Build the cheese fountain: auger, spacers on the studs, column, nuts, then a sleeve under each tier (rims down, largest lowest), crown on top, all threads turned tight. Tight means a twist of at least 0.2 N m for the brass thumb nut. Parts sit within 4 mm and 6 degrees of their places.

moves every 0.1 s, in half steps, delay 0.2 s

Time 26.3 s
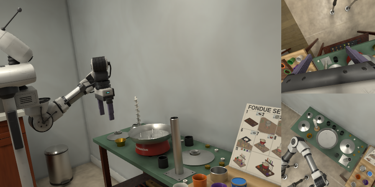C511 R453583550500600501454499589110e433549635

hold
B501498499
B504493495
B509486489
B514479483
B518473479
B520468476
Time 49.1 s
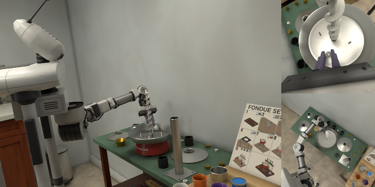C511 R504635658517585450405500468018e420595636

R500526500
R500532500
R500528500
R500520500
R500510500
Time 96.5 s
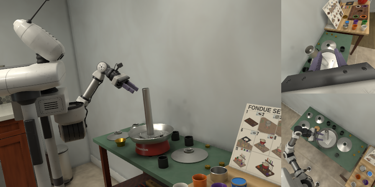C511 R488573629572560466457500410041e389606631

R562546422502476506500
R567556429502478506500
R570562432500480504500
R572568436500480504500
R571572440500482504500e561492513
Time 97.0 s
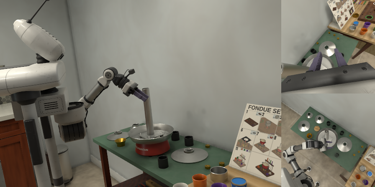C511 R503583607574565484479500402041e391602632

R571578445500484504500e571502511
R572582449501486504500e578506508
R573584450501486504500e584514506
R572586453501488502500e584520500
R571590456499490503500
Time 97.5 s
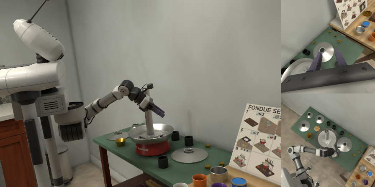C511 R521602591573568496494500400041e407601635

R571592457499492503500
R571596457501494502500
R570598460501494502500
R569598463500494500500
R567598463500496500500
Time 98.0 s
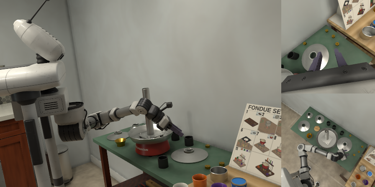C511 R540626579572569502503500400041e429608633

R561592468
R554582473
R541566480500498500500
R530550484
R520530490
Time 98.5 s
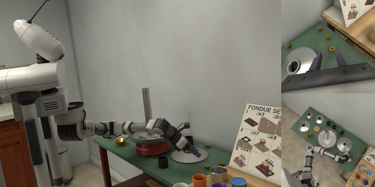C511 R556650569572570503505499400041e445621625

R511516496
R504508500
hold
R500500500
hold
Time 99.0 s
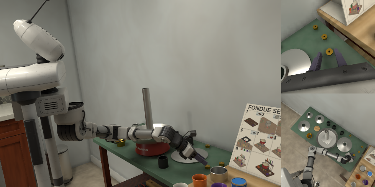C511 R561657566572569504506499400041e449625622

hold
Re504482505
Re509454513
Re514434518
R500500500e515434516
R501500497e519434510
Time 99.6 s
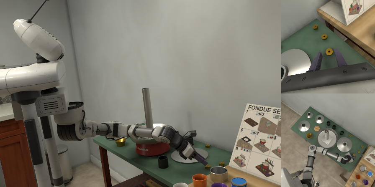C511 R561658566572569504506500400041e450621623

Re516444507
hold
hold
hold
R507506502
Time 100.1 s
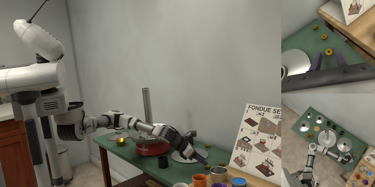C511 R561658566572570504506499400041e453607626

R513514501
R517524500
R518530497502500499471
R513526499
R506516500500500500500
R503506501
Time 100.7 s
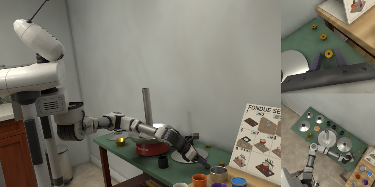C511 R564662566572569504506500400041e455610624

hold
hold
hold
hold
Re496510500
Re489540494
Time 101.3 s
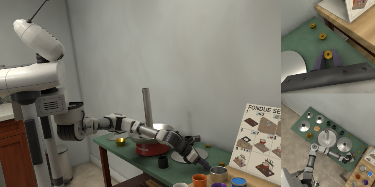C511 R565664566572569504506500400025e456611624

Re482570486
R501502502e479582478
R501502502e479582474
Re481580469
Re484578463
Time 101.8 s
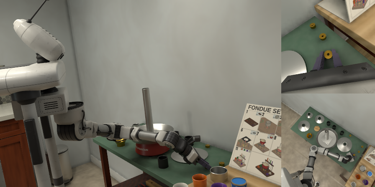C511 R565664566572569504506500400025e452623621

Re484574459
R501502502e486572454
Re488568451
R500504500e491564448
R500504500e491560443
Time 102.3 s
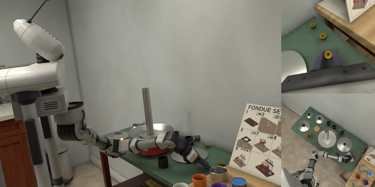C511 R565664566572569504506500400025e448643611

R500502500e494550446
R500496500e500526468
R496484501
R483466513501502502500
R466452528
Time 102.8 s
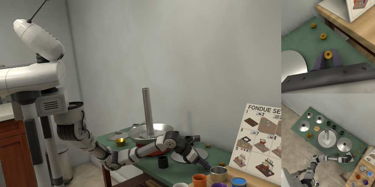C511 R565663566572569504506500400025e446656599

R447444546499504503500
R434442556499506503500
R424440564501506502500
R418442566501504502500
R413444568499504503500
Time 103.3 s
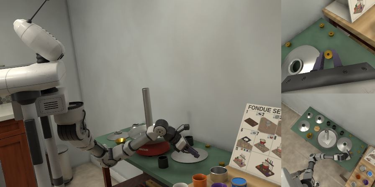C511 R553650577571570502502500400025e440653605

R410446567499504503500
R408446568500504500500
R407450566
R404456567
R403460570500500500500
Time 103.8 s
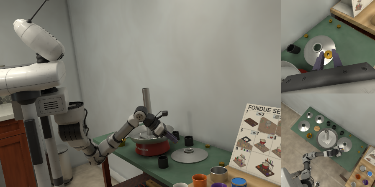C511 R530635594571571499499500400025e422651612

R404466573499498498500
R405476577499498498500
R408488583499496498500
R412498588499496498500
R417508592500496500500
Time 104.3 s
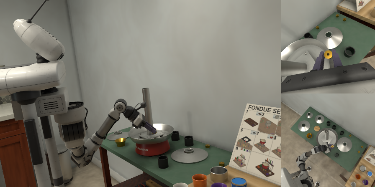C511 R505627613572570500500500400025e402651611

R424516593500494500500
R433522588
R445522579500496500500
R460520563503496501500
R472516545
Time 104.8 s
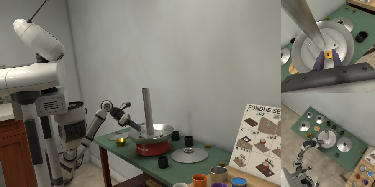C511 R485630637572569502504499400025e388654604

R484510525500498500500
R491506514
hold
R499500503
hold
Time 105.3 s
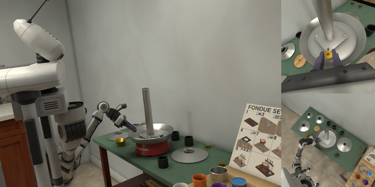C511 R479633646572569504506500400025e385654602

hold
R500500500
hold
hold
hold
Re487490505
Re477484507
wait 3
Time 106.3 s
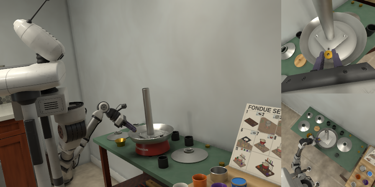C511 R479633646572569504506500400025e382652603

R509502501
R520502501
R530502501
R537504501
R530506501
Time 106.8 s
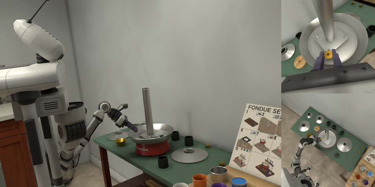C511 R482634646572569504506500400025e383652604

R520510501
R509512501
R504514500
R500512500
R500512500
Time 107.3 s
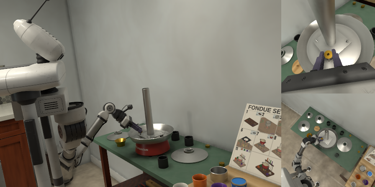C511 R488636646572569504506500400025e386652605

hold
hold
R500504500501500502510
R500504500501500502505
hold
hold
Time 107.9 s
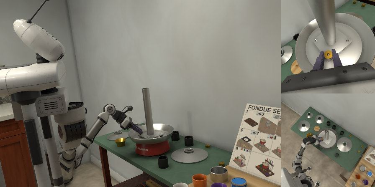C511 R488637646572569504506500400025e386653604

hold
hold
R502500499
R518500495
R530500495
R523500504
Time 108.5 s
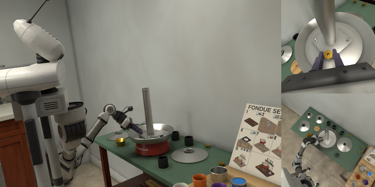C511 R488638646572569504506500400030e386653604

R505500513
R469500510
R444500500
R452500493
R484500487
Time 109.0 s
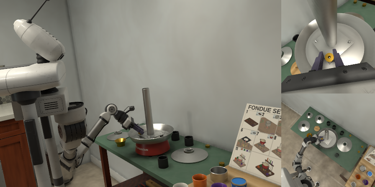C511 R488638647572569504506500400031e387652605

R528502489
R555502498
R546500508
R516500513
R472500511
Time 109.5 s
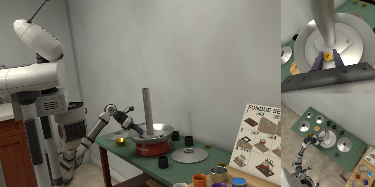C511 R491638646572570504506500400030e387653604

R444500500
R454500492
R485500484
R528500489
R555500498
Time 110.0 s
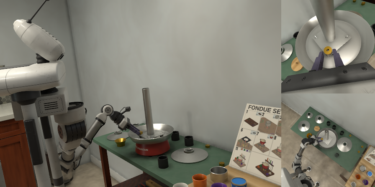C511 R484638646572569504506500400030e384654602

R546502508
R516502513
R472500511
R445500502
R454500492
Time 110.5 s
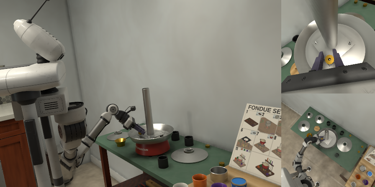C511 R491638647572570504505500400031e388652606

R485500484
R528500489
R556502500
R548504507
R516502513
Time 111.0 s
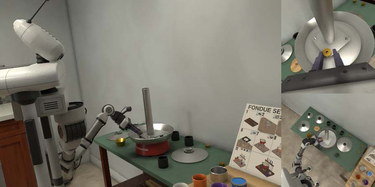C511 R488638646572569505506500400031e385654603

R472500511
R444500500
R454500492
R485500484
R530500489
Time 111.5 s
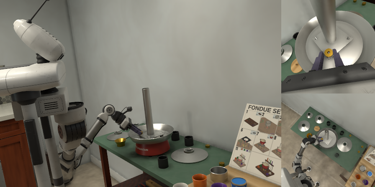C511 R485639647572569504506500400030e385653603

R555500498
R548500507
R516502513
R472500511
R444500500
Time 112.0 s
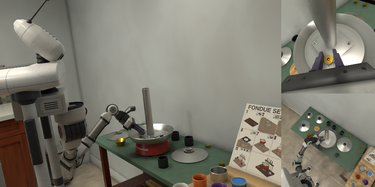C511 R492639646572570504506500400030e388652606

R454500492
R485500484
R530500489
R555500498
R545500506
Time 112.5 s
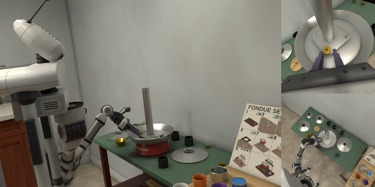C511 R485639645572569505506500400031e384654602

R516500513
R474500510
R447500501
R454500492
R483500485
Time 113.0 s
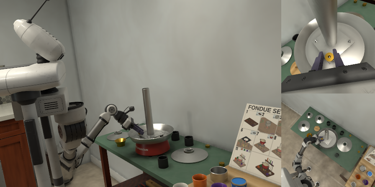C511 R488639647572569504505500400031e387652605

R512502491
R527502503
R523500504
hold
R501500502
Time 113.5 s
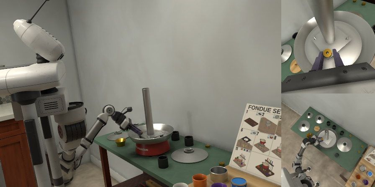C511 R488639646572569504506500400030e385654603

hold
hold
R516500496
R528500496
R523500504
R505500513
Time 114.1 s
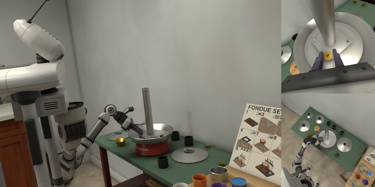C511 R490639646572570504506500400030e386653604

R470500511
R445500502
R452500493
R484500487
R528500489
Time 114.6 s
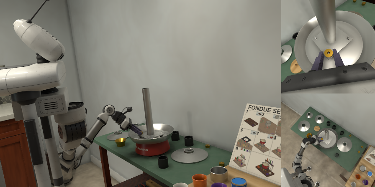C511 R485639647572569504506500400030e385653603

R555500498
R544500509
R514500514
R472500511
R444500500
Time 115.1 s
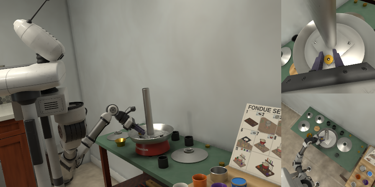C511 R492639647572570504506500400030e388652605

R454500492
R486500486
R528500489
R554500501
R546500508
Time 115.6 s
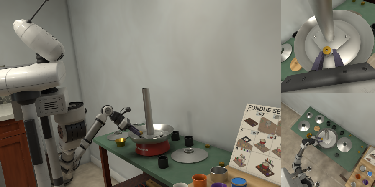C511 R485639645572569505506500400031e384654601

R516500513
R472500511
R444500500
R454500492
R486500486
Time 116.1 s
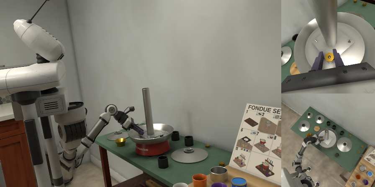C511 R489639647572569504505500400031e387652605

R528500489
R555500498
R546502508
R516502513
R472500511
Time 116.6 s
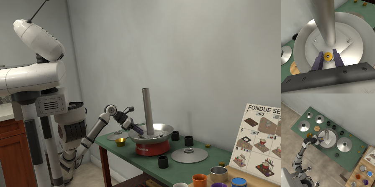C511 R491639646572570505506500400030e386653604

R444500500
R454498492
R486498486
R528500489
R553502499
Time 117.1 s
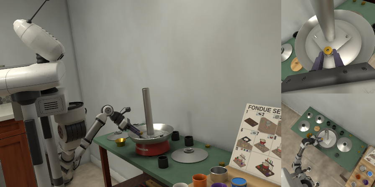C511 R484639646572569504506500400030e384654602

R546502508
R516502513
R472500511
R444500500
R454498492
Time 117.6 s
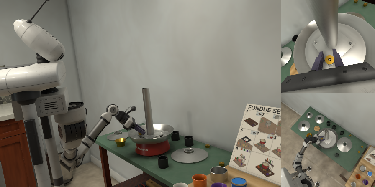C511 R491639647572570504505500400031e388652606

R485498484
R528500489
R556502500
R546502508
R514502514
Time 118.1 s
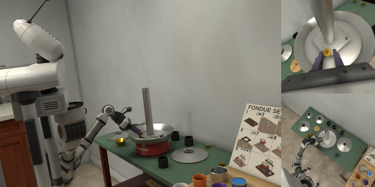C511 R488639646572569505506500400031e385654602

R472500511
R447500501
R454500492
R483498485
R528500489
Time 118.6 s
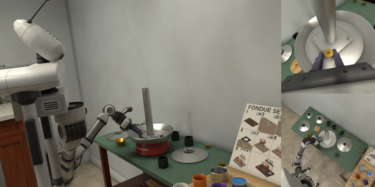C511 R486639647572569504506500400030e385653603

R556500500
R544502509
R514502514
R472500511
R444498500
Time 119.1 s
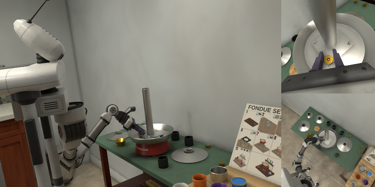C511 R492639647572570504506500400030e387652605

R454498492
R482500486
R512502493
R527500503
R522500507
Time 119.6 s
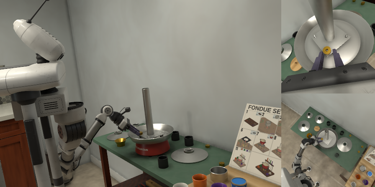C511 R484639645572569504506500400030e384654601

hold
R501500502
hold
hold
R500500500500500500470
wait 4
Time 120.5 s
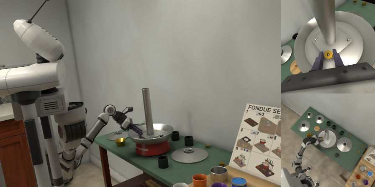C511 R488639646572570504506500400030e386653604

hold
R500500500500510500500
R499498498500528500500
R501498497500542500500
R500498496500544500500
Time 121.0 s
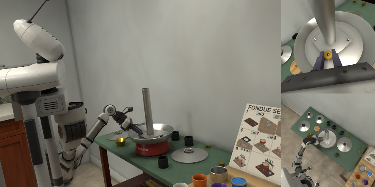C511 R488639646572570503504500400024e386653604

R499498498502532499500
R499498498502518499500
hold
hold
hold
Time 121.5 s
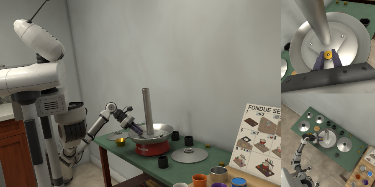C511 R488639646570570483477500403025e386648609

hold
R500498500500504500513
hold
hold
hold
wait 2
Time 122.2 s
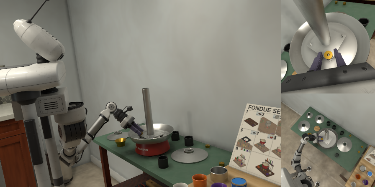C511 R488639646570570482475500403038e386647610

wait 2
R496494500
R490484502
R482470505500498500500
R479458502500496500503
R484448487500488500500
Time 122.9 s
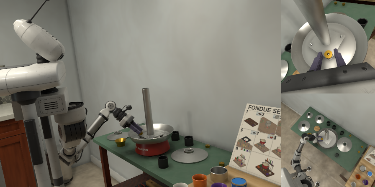C511 R487637646569570482475500403038e386646610

R493444471501478502500
R507452457500466504500
R520462447500460504500
R532472443500456504500
R540480444498456507500e528486523
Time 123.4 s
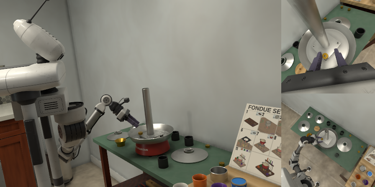C511 R485624639570571496494500400041e383643612

R550488446498454505500
R560494451498454505500
R568502461499456503500
R578508468499460503500
R588514477497462503500e591442547
